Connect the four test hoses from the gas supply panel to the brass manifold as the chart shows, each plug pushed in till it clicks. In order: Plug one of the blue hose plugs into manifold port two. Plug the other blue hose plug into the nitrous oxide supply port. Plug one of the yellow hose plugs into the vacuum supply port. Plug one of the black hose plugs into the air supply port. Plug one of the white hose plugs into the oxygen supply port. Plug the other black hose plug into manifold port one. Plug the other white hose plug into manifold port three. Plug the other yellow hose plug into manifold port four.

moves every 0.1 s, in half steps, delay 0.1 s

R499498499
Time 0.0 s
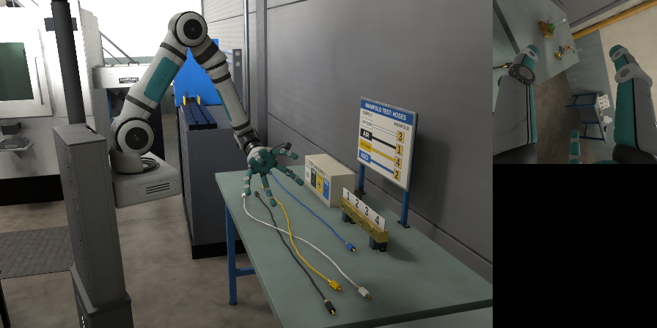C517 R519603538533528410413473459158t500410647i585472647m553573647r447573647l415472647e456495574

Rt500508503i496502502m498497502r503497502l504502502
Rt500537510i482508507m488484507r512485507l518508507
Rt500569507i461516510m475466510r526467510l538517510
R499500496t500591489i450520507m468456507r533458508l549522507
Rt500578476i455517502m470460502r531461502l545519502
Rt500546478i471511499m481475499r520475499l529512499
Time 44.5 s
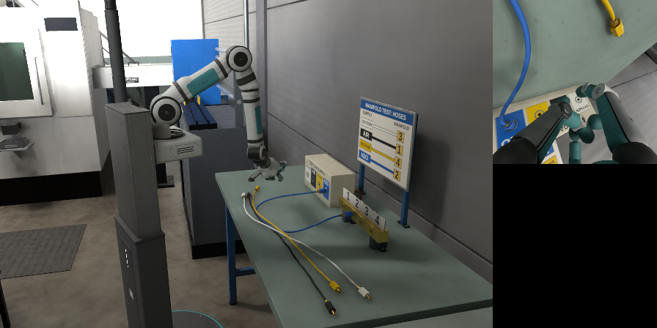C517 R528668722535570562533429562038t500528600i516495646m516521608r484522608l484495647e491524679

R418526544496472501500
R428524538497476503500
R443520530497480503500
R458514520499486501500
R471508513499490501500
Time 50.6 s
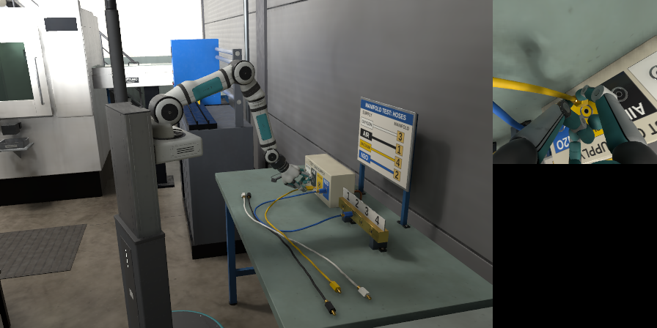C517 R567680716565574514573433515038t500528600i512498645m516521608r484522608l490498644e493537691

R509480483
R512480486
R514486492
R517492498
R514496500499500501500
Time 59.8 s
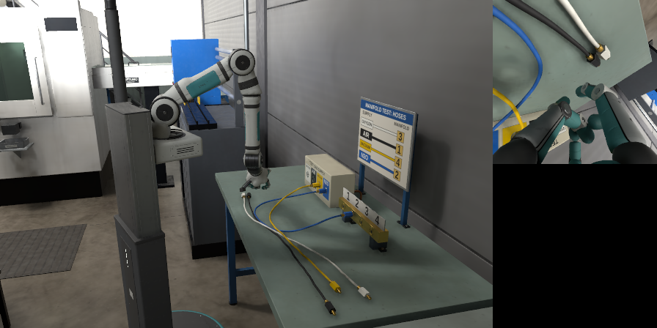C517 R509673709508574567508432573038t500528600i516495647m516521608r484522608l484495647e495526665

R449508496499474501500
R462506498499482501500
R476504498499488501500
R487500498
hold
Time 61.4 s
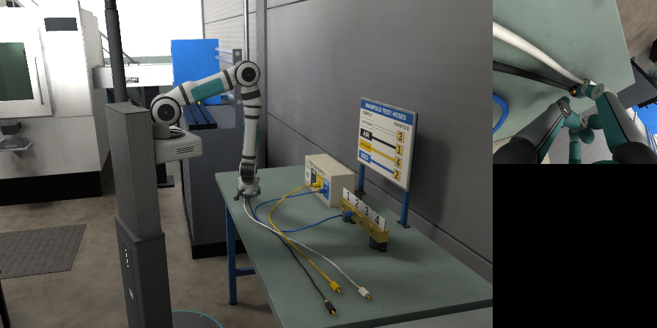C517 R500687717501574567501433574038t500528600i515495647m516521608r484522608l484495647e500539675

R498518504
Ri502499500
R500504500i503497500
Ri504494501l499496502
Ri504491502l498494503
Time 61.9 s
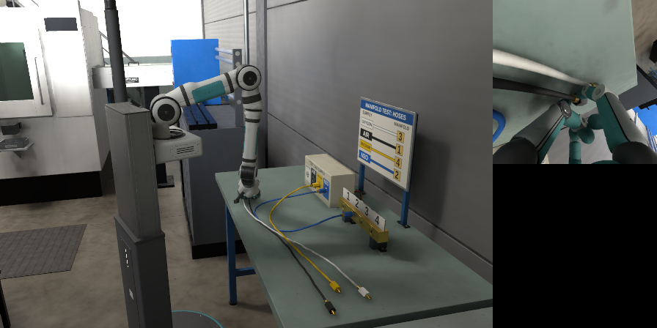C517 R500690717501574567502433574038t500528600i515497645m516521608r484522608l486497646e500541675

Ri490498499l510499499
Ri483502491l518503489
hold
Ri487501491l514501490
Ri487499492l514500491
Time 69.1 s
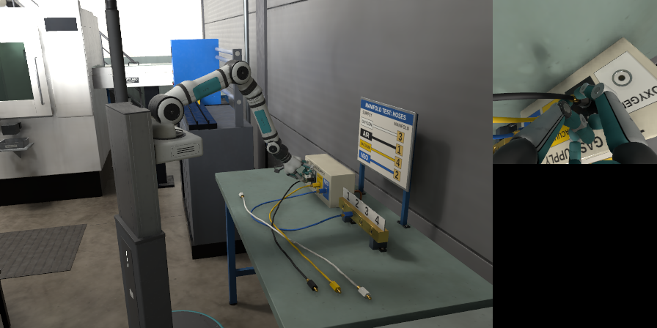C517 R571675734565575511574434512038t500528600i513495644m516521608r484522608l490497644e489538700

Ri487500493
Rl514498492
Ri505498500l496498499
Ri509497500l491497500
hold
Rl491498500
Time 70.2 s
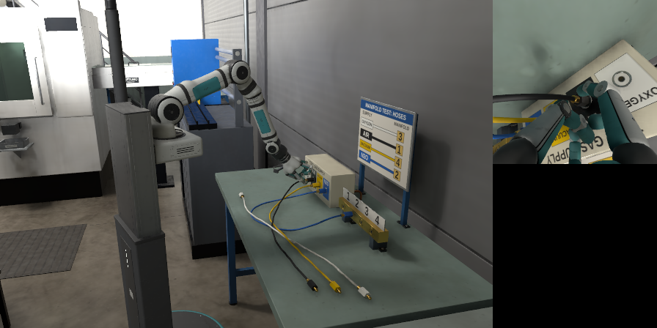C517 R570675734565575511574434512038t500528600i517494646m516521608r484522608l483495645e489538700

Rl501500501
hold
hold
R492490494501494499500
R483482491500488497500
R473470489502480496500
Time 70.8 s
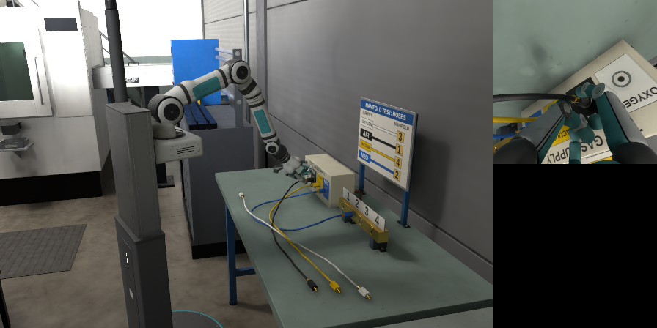C517 R570674733565575513574434514038t500528600i516495646m516521608r484522608l484495646e488536699

R465464489503474492500
R458464485503472492500
R454468483503470492500
R451472483503468494500
R450480482503466497500
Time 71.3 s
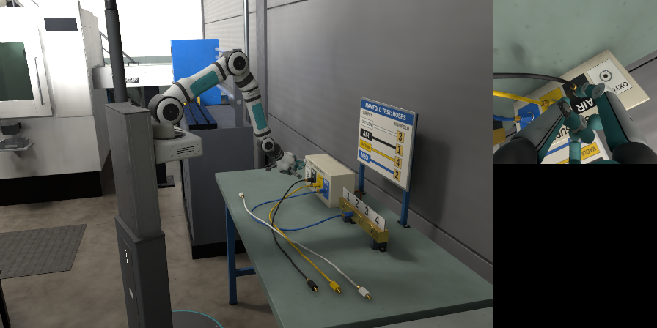C517 R559665731565570530563429530038t500528600i516495646m516521608r484522608l484495646e486525693

R447488479501464499500
R443494477501462499500
R438496476501462499500
R434500474501462501500
R433502473501462501500
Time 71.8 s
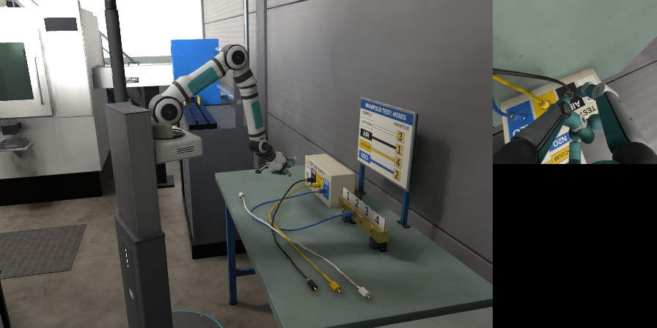C517 R543663726552569550549428548038t500528600i516495646m516521608r484522608l484495646e488521683

R434504474500460500500
R436508476500460500500
R438510476500462500500
R438512476499462501500
R441512479497462500500
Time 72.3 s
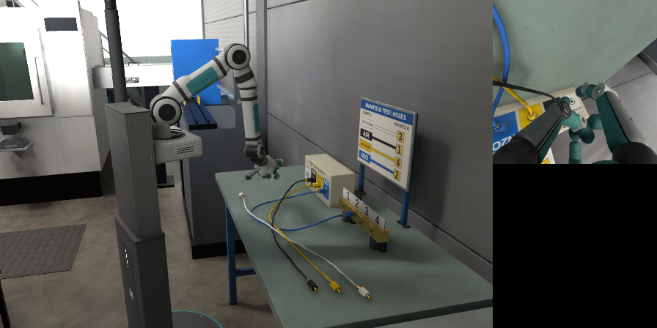C517 R525665720531569565530428563038t500528600i516495646m516521608r484522608l484495646e491521674

R441514479496462501500
R440518480496462501500
R440520480496462501500
R440520480496462501500
R441518481496464501500
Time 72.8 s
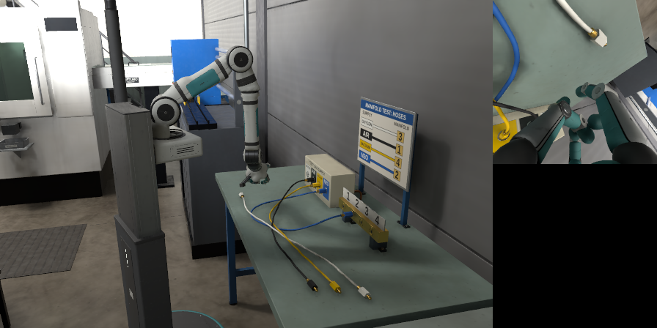C517 R509670715507572569507431572038t500528600i516495646m516521608r484522608l484495646e493524669

R441518481496464501500
R448516483497468500500
R459512486499474501500
R471508492499482501500
R479506495499488501500
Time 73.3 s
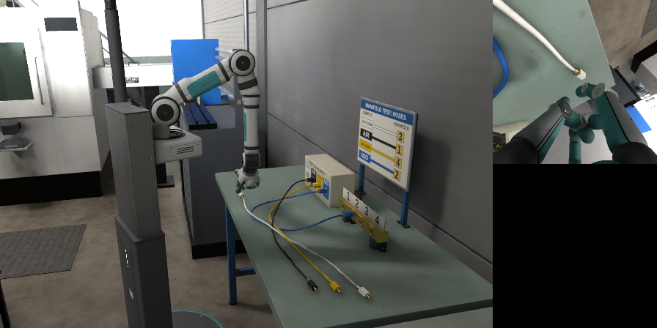C517 R495674711488574566487432572038t500528600i516495646m516521608r484522608l484495646e495527668

hold
hold
R499498499
hold
R497500500
R496512507500502500500
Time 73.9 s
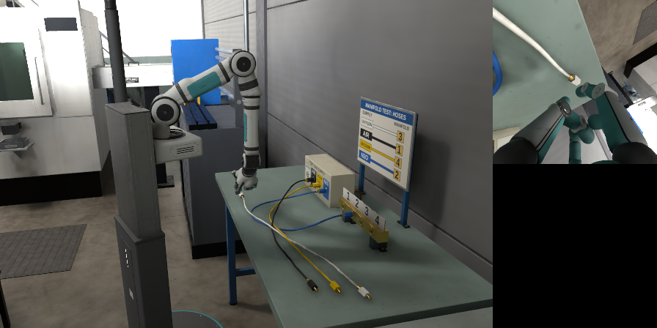C517 R493675711485574565484433572038t500528600i516495646m516521608r484522608l484495646e495527668

R494526517499504499500
R492536524500504497500
R492538527500504497500
R494532520
R495524513500502500500
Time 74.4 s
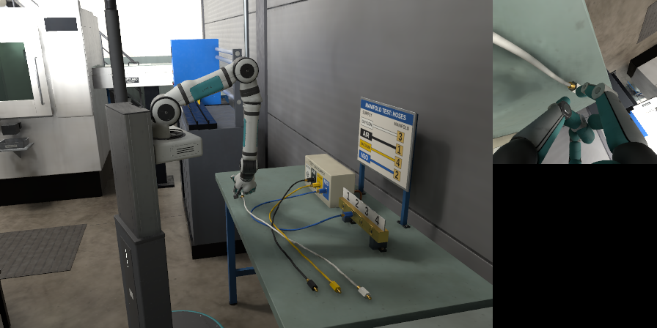C517 R492684717487574566485433573038t500528600i516495646m516521608r484522608l484495646e498535675

R498522507
R497520506
R497520506
R498516504
R499510501
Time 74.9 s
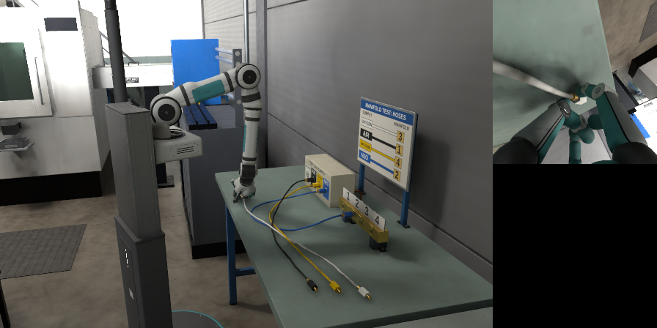C517 R492689719488574566486433573038t500528600i515496646m516521608r484522608l485496646e500541677

Ri501499501
Ri502496503l499496502
Ri502494504l498494503
Ri490499499l510499499
Ri481502489l518502489
Ri483502488
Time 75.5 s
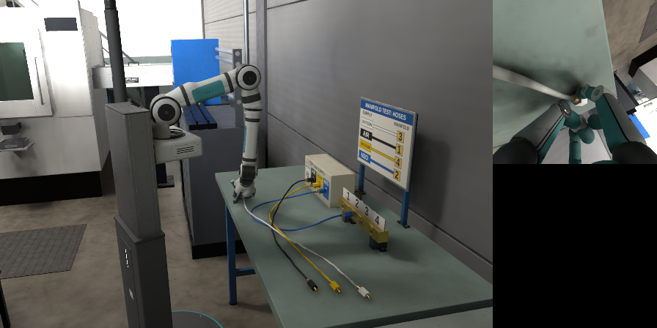C517 R492689718488574566486433573038t500528600i512498647m516521608r484522608l488498646e500541677

Ri485500489l515500490
hold
Ri485499491
hold
hold
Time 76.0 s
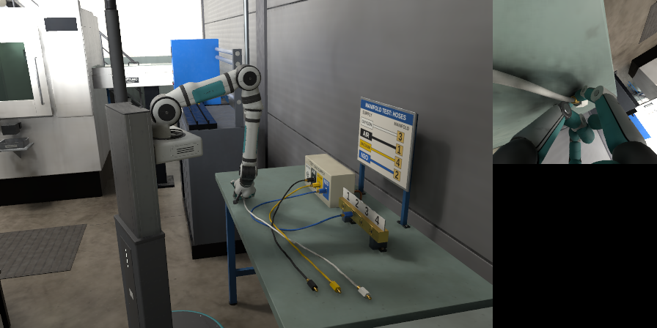C517 R492690719488574566486433573038t500528600i511498644m516521608r484522608l489498644e500542677

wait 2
R502488496503506500500
R506474494504514499500
R512462492506520500500
R517456492508524500500
R526454498508526500500
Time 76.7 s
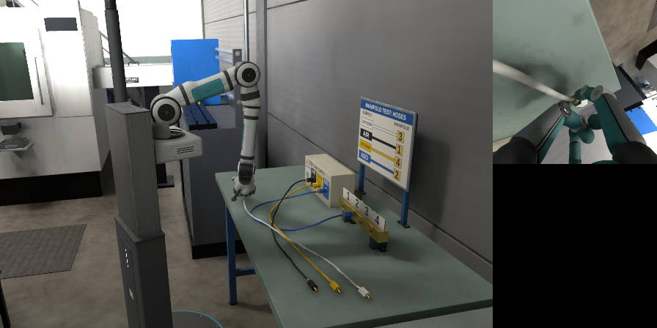C517 R495683718497572570496430571038t500528600i511498645m516521608r484522608l489497645e499536674

R531458504508526500500
R534468509506528500500
R534478515503532500500
R539486524503536500500
R546492531501538499500
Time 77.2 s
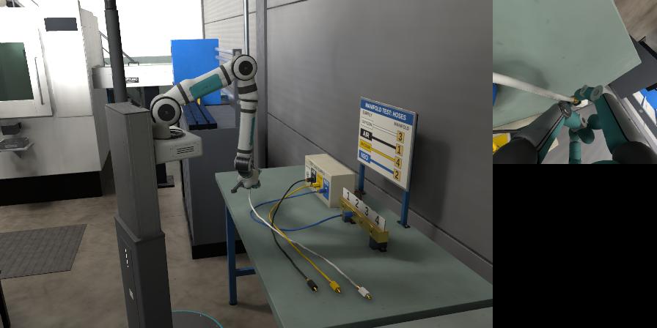C517 R505676721517569571516427567038t500528600i511497645m516521608r484522608l489497645e496531677

R554496540500538500500
R557498543500540500500
R560498543500540500500
R561498544500540500500
R561496544499540499500
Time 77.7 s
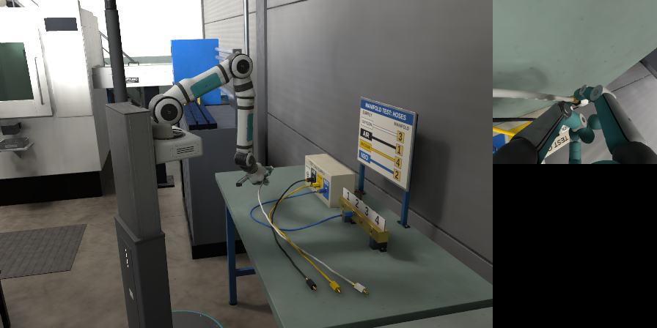C517 R521675732540569561539427557038t500528600i511496645m516521608r484522608l489497645e490531691

R561498544497540500500
R563498543500540500500
R560498543500540500500
R553498538499540499500
R546498534497538500500
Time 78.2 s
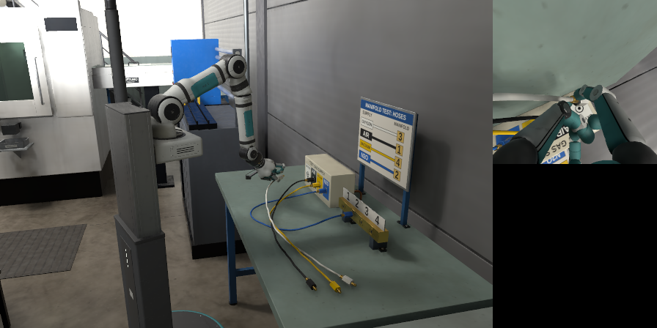C517 R538676743559569542557428540038t500528600i511496645m516521608r484522608l488497645e484533704

R543500528499534501500
R546502528500532503500
R552506528497528506500
R556510530496526507500
R553508527498524507500
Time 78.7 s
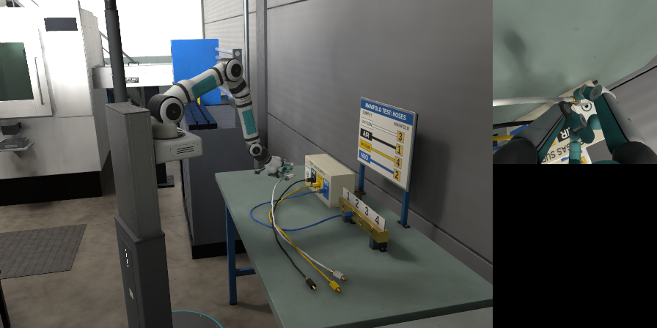C517 R552677751565572523568431524038t500528600i510495645m516521608r484522608l488498645e481538711

R540508522498522507500
R527504513498516504500
R517502506498510504500
R508500500
hold
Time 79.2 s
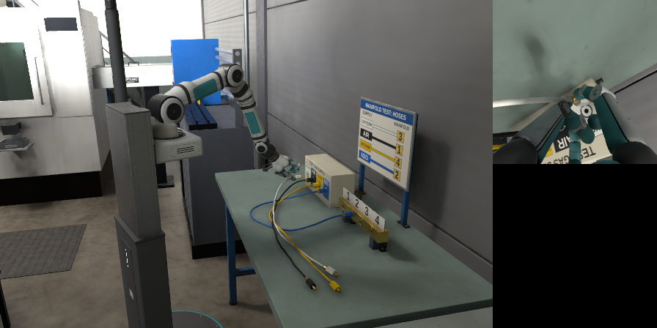C517 R559679755564575514574434516038t500528600i510495645m516521608r484522608l488498645e481543713

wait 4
R499498496
hold
R499496496
hold
hold
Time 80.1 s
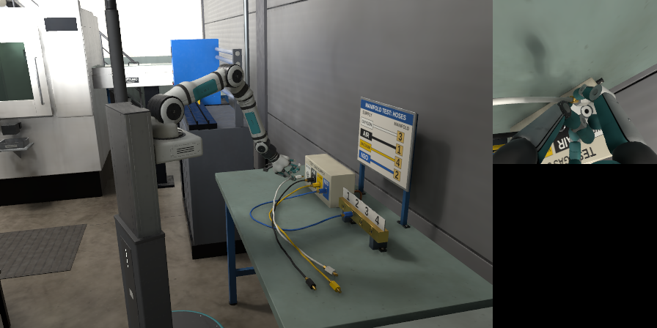C517 R558679755564575514574434516038t500528600i510495645m516521608r484522608l488498645e481543713

R505492487
R510484479
R513480476
R513480479
R512486486
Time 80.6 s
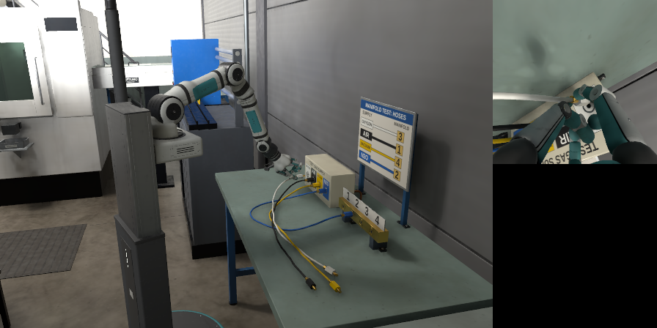C517 R561676751564575514574434516038t500528600i510495645m516521608r484522608l488498645e483540710

R513492493
R514496498
R513498499500502500500
R507498504500510500500
R503496509500518500500
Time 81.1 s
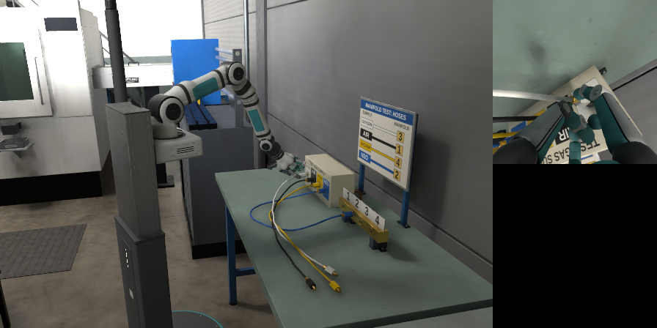C517 R564675750564576513574434515038t500528600i510495645m516521608r484522608l488498645e483541710

R503494511501520501500
R504494510501520501500
R508494506500514500500
R511496503
hold
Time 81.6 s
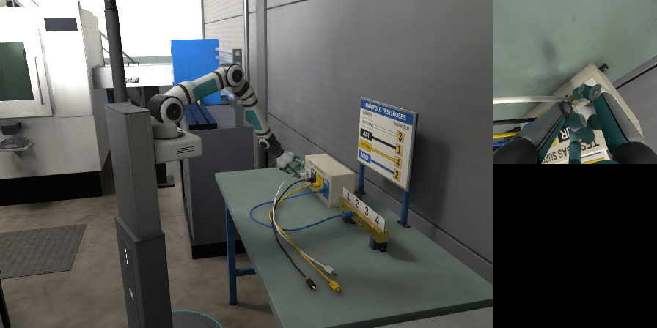C517 R565675753565576503576435504038t500528600i510493644m516521608r484522608l488496645e482543713

hold
hold
R514494500
R520492501
R523490501
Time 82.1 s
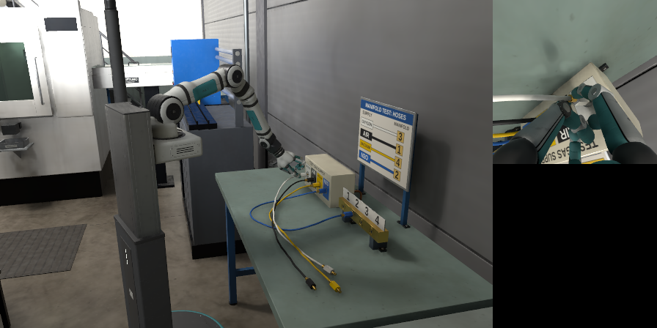C517 R566675753565576503576435504038t500528600i509492644m516521608r484522608l488495645e482543712

R524488502l516504491
R524488502
R527490502
R528490504
R527492502
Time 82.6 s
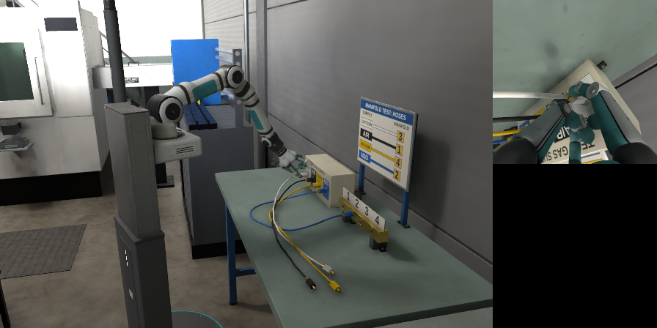C517 R569673754564577503577436504038t500528600i508486644m516521608r484522608l487491646e483544712

hold
hold
R509498497
R496502496
R489504494
